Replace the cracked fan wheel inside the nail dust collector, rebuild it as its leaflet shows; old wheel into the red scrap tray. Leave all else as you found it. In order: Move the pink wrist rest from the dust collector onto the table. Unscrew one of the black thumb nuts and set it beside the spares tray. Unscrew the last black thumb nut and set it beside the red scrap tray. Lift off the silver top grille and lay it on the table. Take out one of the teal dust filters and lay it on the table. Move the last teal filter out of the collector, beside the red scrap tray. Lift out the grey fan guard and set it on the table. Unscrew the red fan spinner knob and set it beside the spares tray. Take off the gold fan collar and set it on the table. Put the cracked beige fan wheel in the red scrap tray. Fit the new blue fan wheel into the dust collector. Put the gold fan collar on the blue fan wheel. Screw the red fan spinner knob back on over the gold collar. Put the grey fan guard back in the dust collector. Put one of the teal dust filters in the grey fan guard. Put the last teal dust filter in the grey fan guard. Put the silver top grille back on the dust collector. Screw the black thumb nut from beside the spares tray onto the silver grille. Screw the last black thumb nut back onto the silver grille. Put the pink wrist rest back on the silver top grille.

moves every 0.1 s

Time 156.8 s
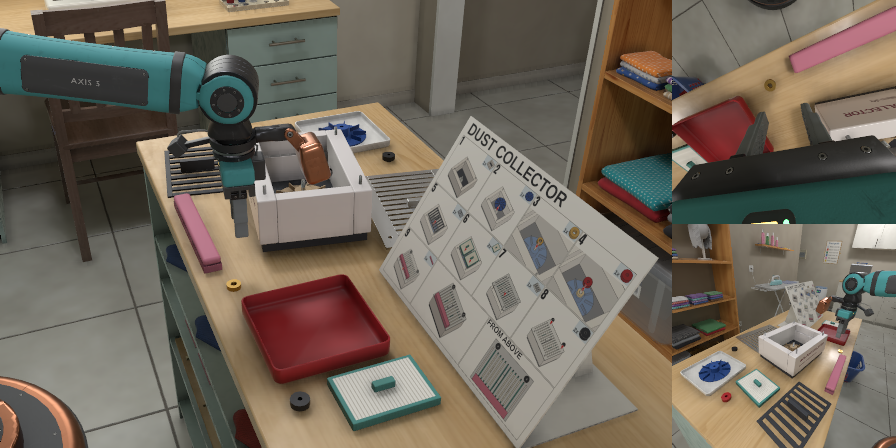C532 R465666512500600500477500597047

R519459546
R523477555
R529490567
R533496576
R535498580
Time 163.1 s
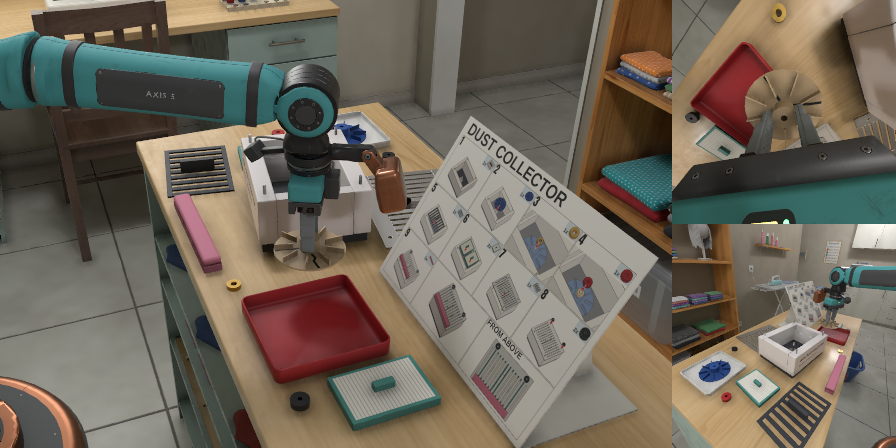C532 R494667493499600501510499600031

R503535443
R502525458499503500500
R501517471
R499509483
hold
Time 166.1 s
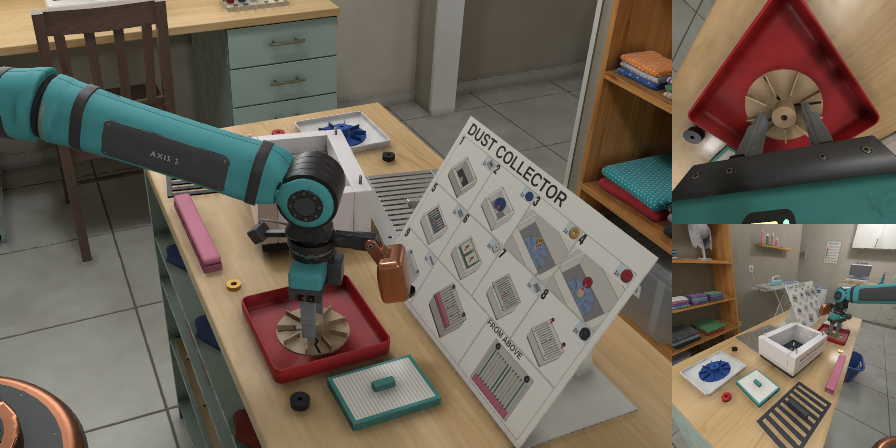C532 R495688475500600500515500599048

R499467511
R500454523
R502448543500499499500
R503449560500498500500
R504454575500496500500
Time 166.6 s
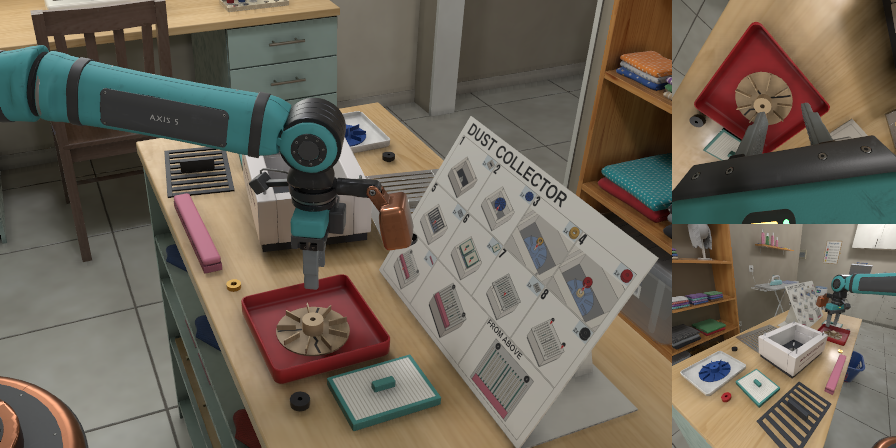C532 R496672488500600500514500599048

R504459582500495500500
R504464586500494500500
R504469588501494500500
R505474590501494500500
R505480591501493500500
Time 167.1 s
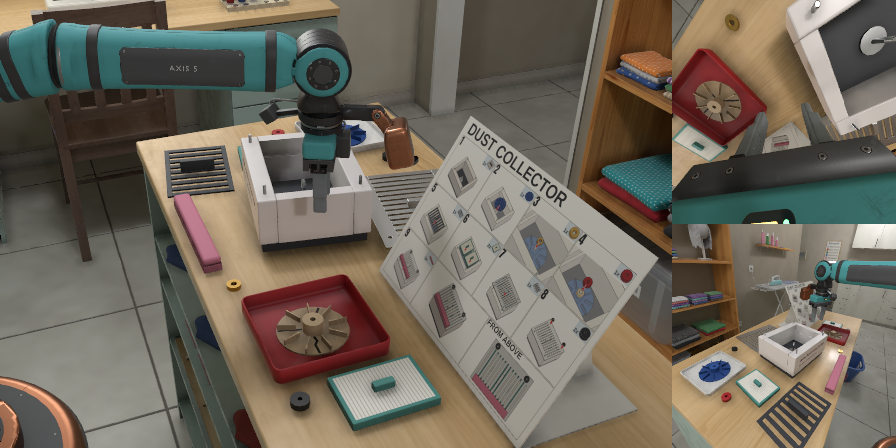C532 R498660521500600499506501600048

R505485593501493500500
R505490593501493500500
R505494594501493500500
R505497594501493500500
R505498594501493500500
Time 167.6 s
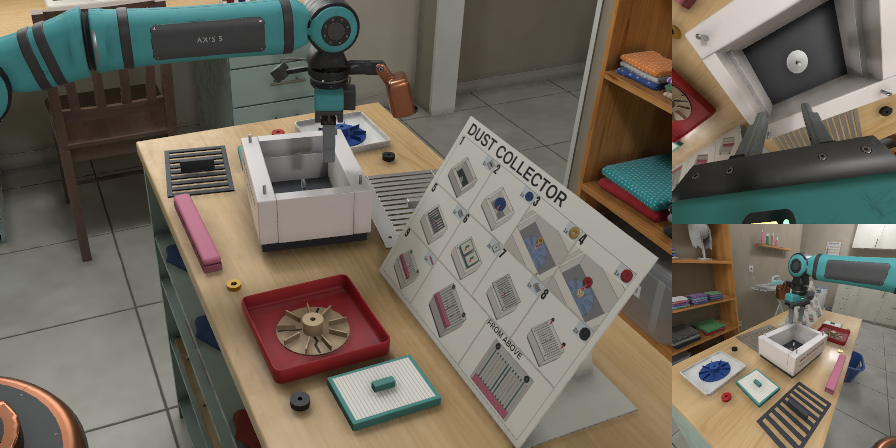C532 R500656557500600500497500600048

R505499594501493500500
R505499594501494500500
R505500594501494500500
R504499591500494500500
R504500586500494500500
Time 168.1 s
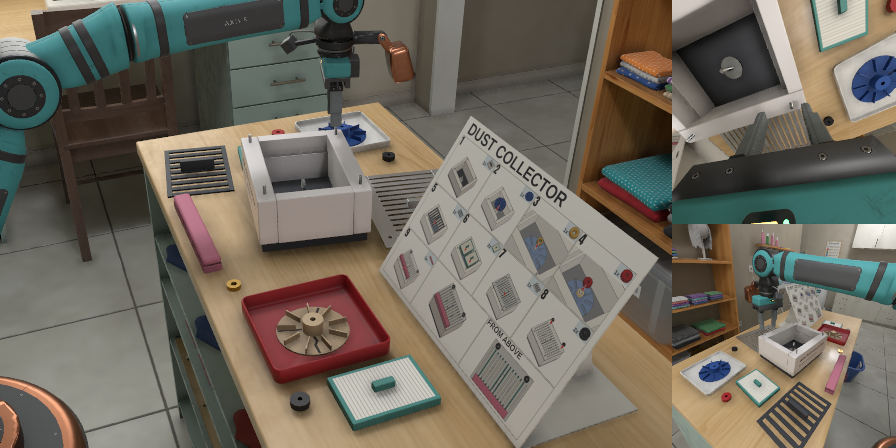C532 R502656592500600499488501599048

R504503576501494500500
R503509567501495500500
R503521565501495500500
R503533568501495500500
R503543571500495500500
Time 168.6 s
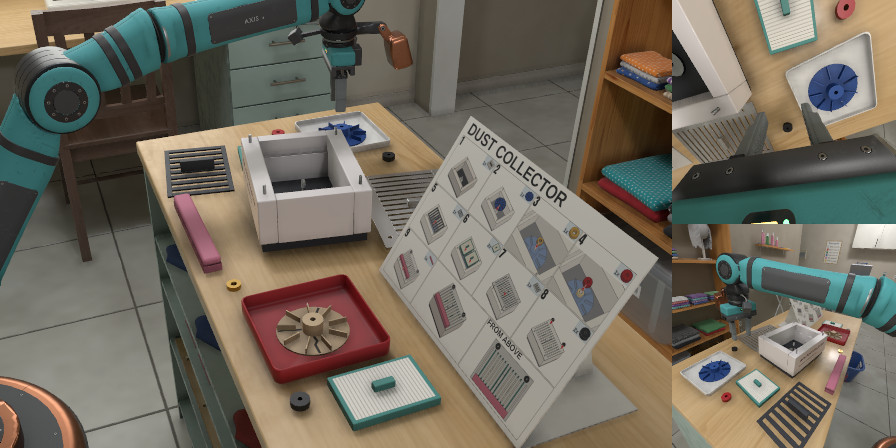C532 R504663619500600500481500598048

R504546571500496500500
R503542563
R502536553
R501526540501499500500
R500517527
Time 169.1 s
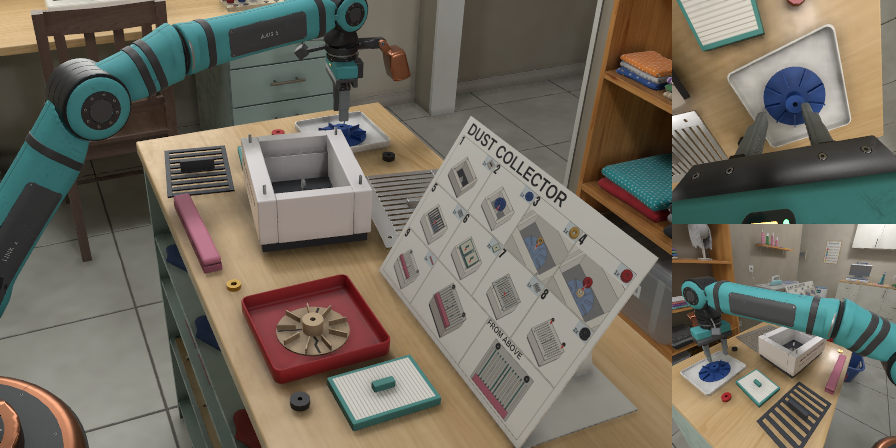C532 R505678641500600499478500598048

R499509516
hold
hold
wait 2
R500504501
R501510501
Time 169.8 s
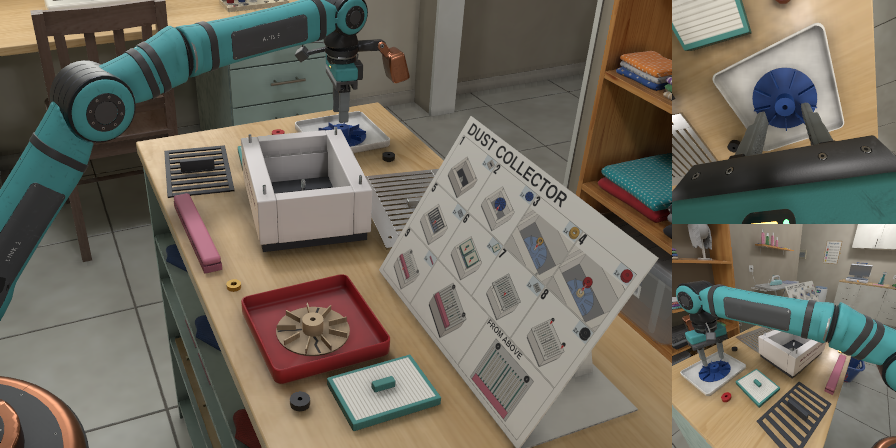C532 R505680644500600500478500597048

R501517502
R500521501
R500520501500500499500
R499516500
hold
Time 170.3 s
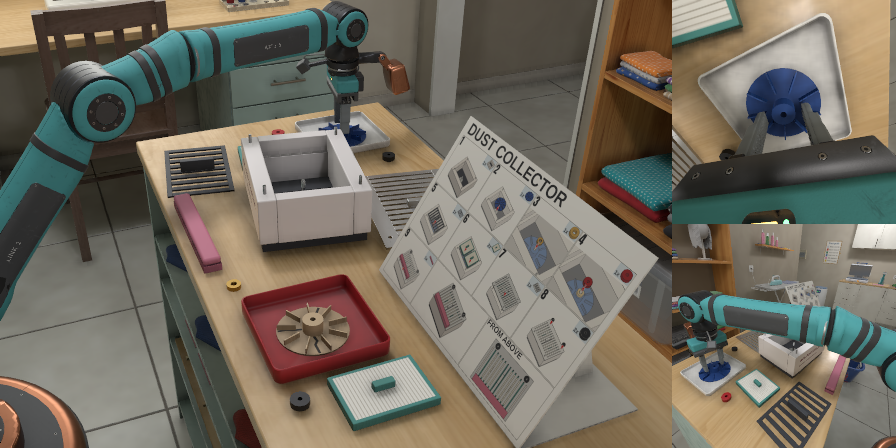C532 R506688645500600500478500597048

hold
hold
hold
R499499500500500500460
R499499500500500500460
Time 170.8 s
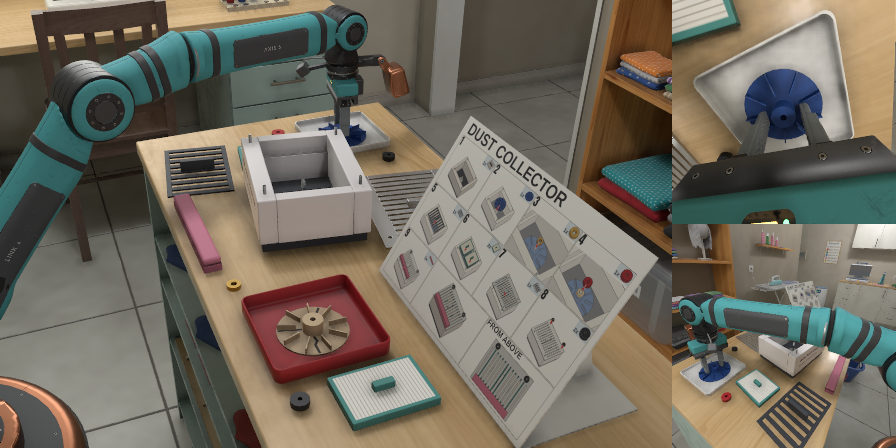C532 R506689645500600500478500597033

R499499500500500500460
R499499499500500500490
R499499499500500500490
R499499499500500500490
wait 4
R499491500
R498481499
R497463491
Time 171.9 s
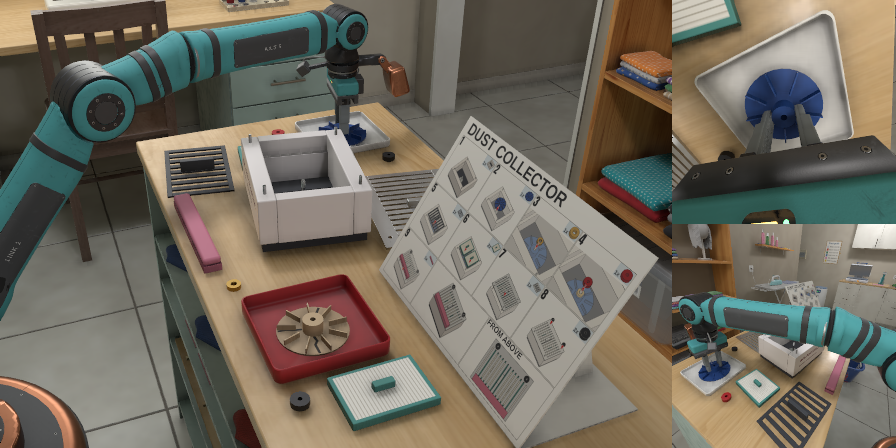C532 R506688645500600500478500597031

R494447481
R490438463
R486437446
R483442432
R481448424
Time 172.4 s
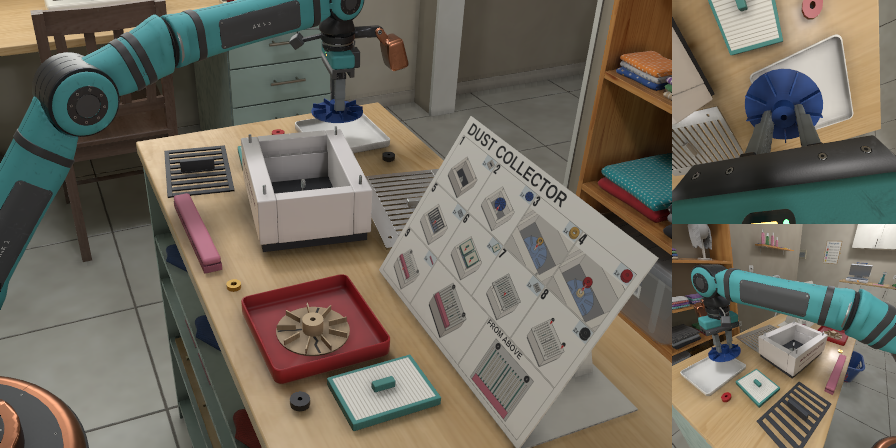C532 R503667631500600500478500598031

R480456418
R479463415
R479471412
R478477410
R478483409
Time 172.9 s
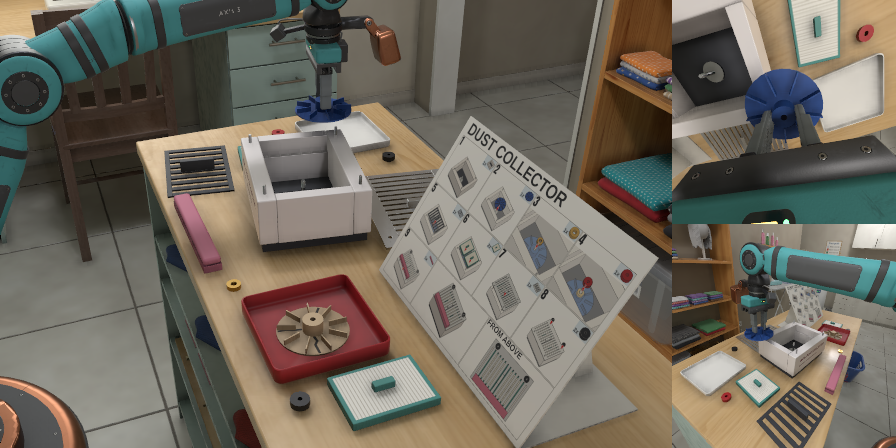C532 R496654598500600501478499597031

R477488409
R478496414
R480506424
R486522445
R491536466
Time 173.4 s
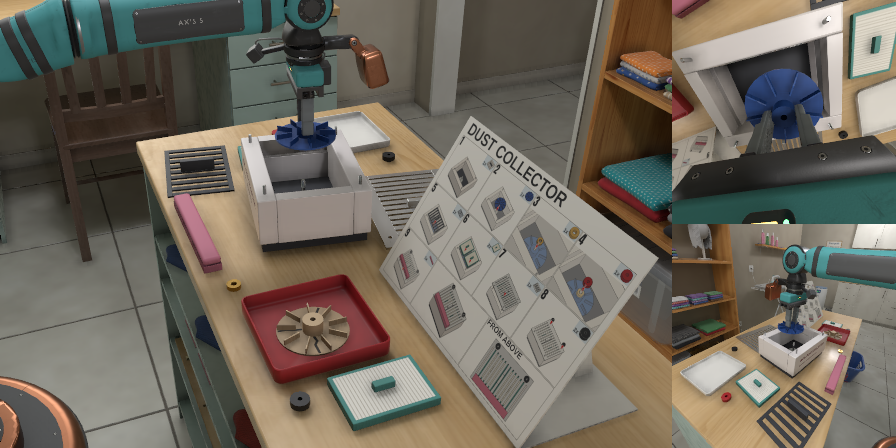C532 R489653567500600501478499597031

R495543484
R497541494
R498531498
R498522499
R499513500
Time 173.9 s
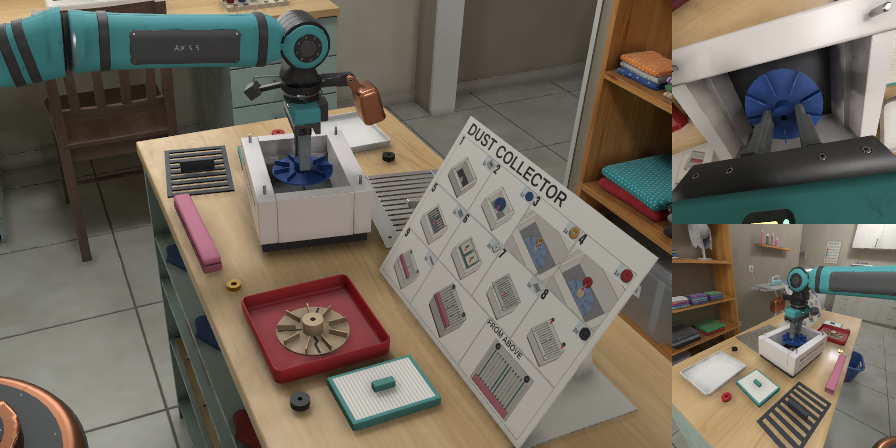C532 R488668563500600500478500597031

hold
hold
hold
hold
R498502500
R498505500
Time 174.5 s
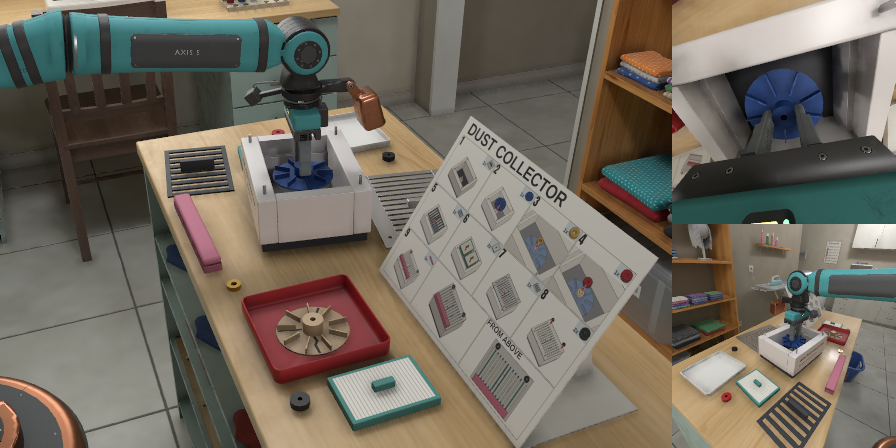C532 R488670563500600500478500597031

R498507500
R499507500
R499505500
R499503500
hold
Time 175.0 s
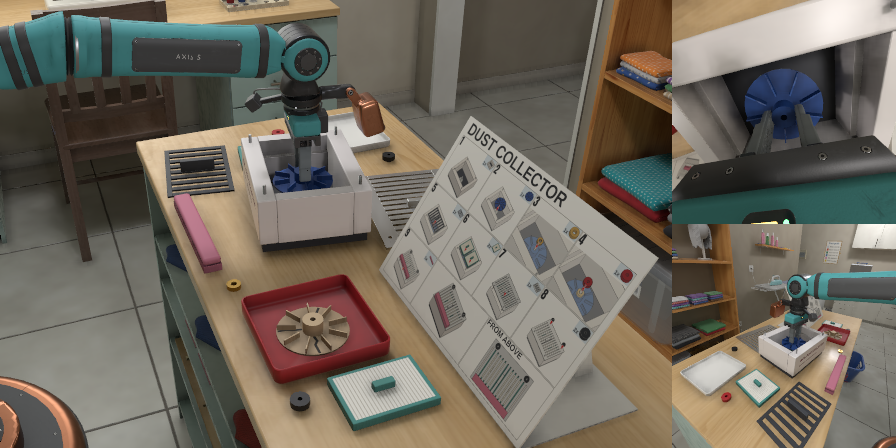C532 R488673563500600500478500597031

hold
hold
R499504500
R499509500
R499515500
R498517500
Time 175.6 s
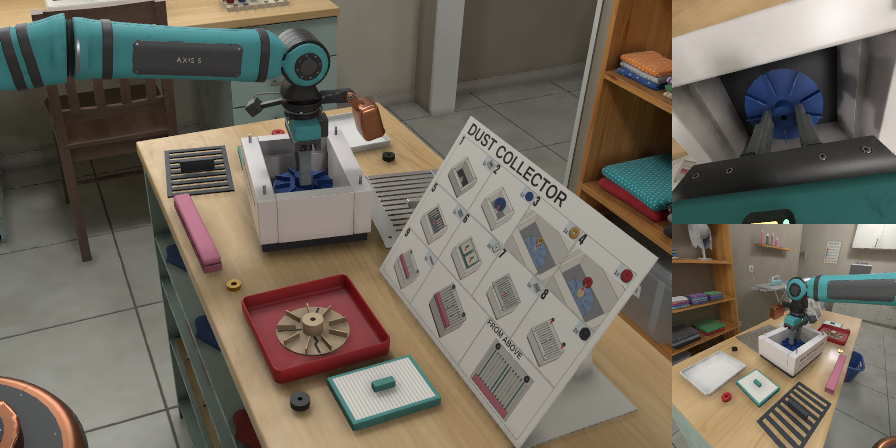C532 R488675563500600500478500597031

R498518500
R498517500
R499515500
R499511500
R499506500
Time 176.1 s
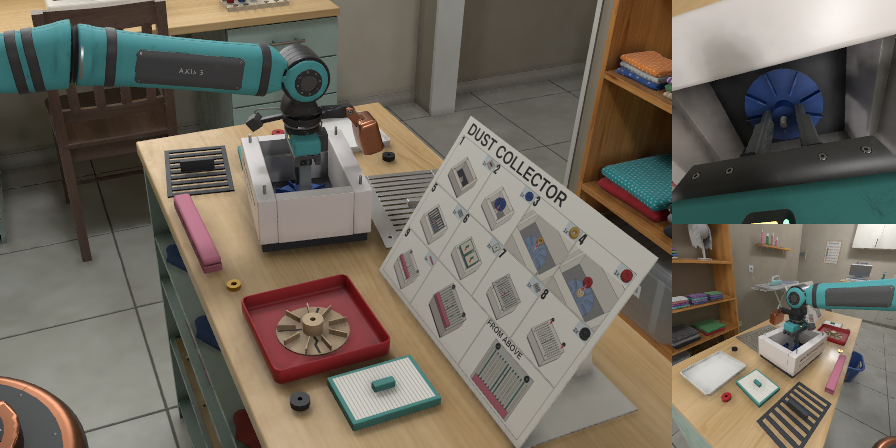C532 R488682563500600500478500597031

hold
hold
hold
R499500500500500500517
hold
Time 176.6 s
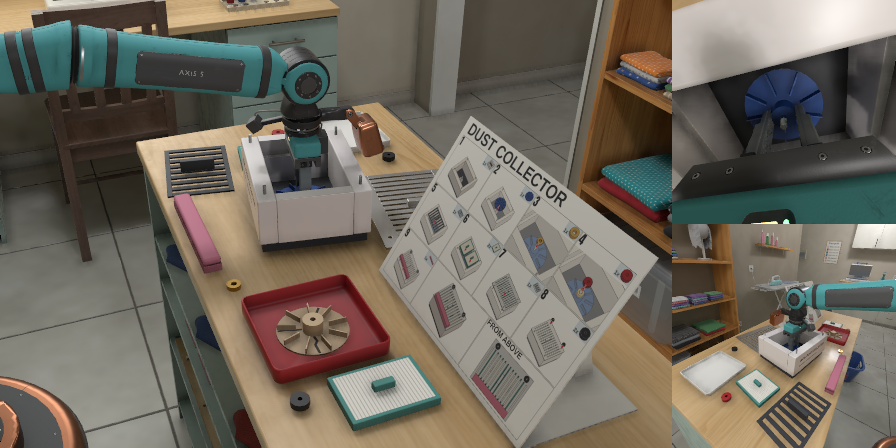C532 R488683563500600500478500597041

hold
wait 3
R498492500
R498483500
R498464500
R499447500
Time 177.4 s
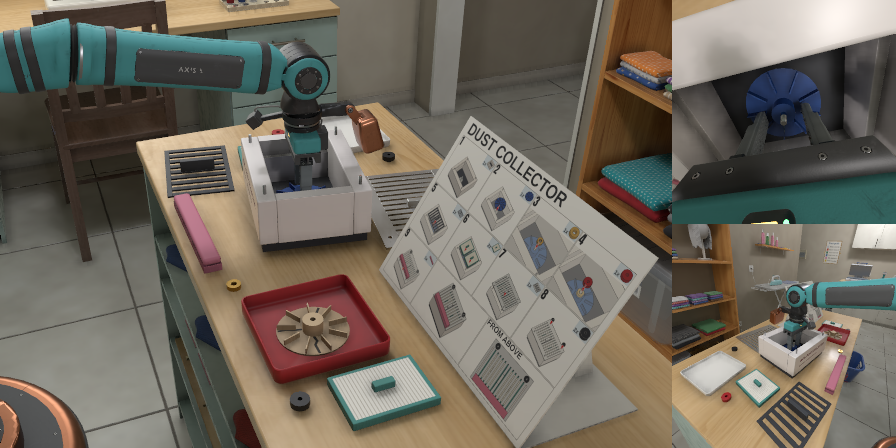C532 R488680563500600500478500597048

R499436500
R498434497
R491443485
R484456468500500500496
R474472448
